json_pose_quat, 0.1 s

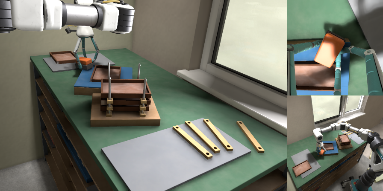R 585 -325 858, -3 -5 -100, 85 -52 0, 35, tips 0 -44 199, 7 12 194, -3 13 194. Base. Camera -606 -572 1290, 90 -4 -44, -1 -100 8
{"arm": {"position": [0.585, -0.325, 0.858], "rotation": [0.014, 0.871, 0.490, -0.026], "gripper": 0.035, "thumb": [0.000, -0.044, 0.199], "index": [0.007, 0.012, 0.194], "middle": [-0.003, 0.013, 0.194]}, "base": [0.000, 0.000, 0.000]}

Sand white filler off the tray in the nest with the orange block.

{"arm": {"position": [0.575, -0.338, 0.859], "rotation": [0.015, 0.871, 0.490, -0.026], "gripper": 0.020, "thumb": [0.000, -0.009, 0.191], "index": [-0.004, -0.009, 0.186], "middle": [0.003, -0.010, 0.187]}, "base": [0.000, 0.000, -0.001]}
